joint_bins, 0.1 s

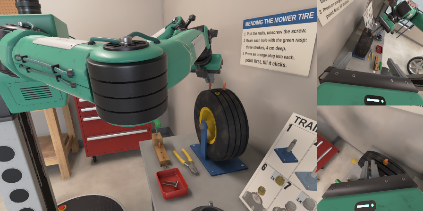R joints 77 59 -74 112 -104 53 14, 647 -212 328, 53 47 -70, 65 -76 -1, 7. L joints 74 23 -48 75 -72 84 -33, 677 26 424, -12 -80 -58, -97 -2 23, 110. Torso joints 634. Base. Camera 254 -846 483, 27 91 -32, 95 -30 -6

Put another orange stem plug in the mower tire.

127 128 128 128 127 127 128 0 128 128 128 128 128 128 128 255 128 128 128 128
